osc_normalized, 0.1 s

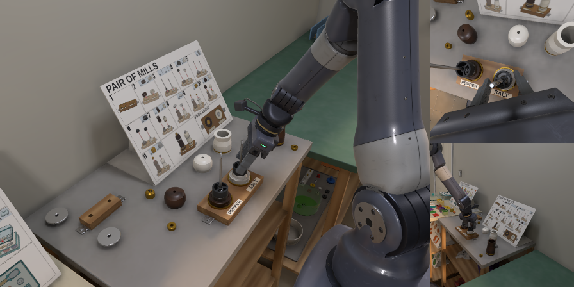R 429 -147 80, 39 23 -89, 50 -87 -1, 52. Base. Camera 95 489 648, 45 -68 -58, -83 -55 1

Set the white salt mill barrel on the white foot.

[0.080, 0.022, 0.069, 0.002, -0.001, -0.014, -0.25, 0.000, 0.000, 0.000]
